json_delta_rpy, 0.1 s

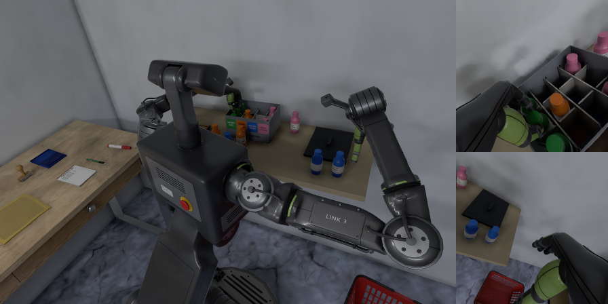R 364 -339 263, 1 0 -100, 100 0 1, 96, tips 15 -12 123, 21 106 124, 4 106 125, -13 107 122, -28 104 102. L 550 308 108, -1 -23 -97, -100 -3 1, 12, tips 16 -27 124, 16 -64 126, 6 -45 63, -10 -43 56, -22 -42 51. Base. Camera -358 -537 797, 55 58 -60, 66 -74 -10

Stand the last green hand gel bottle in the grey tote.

{"left": {"grip": 0.17, "thumb": {"thumb_x": -0.1, "thumb_y": 0.9, "thumb_z": 0.1}}}
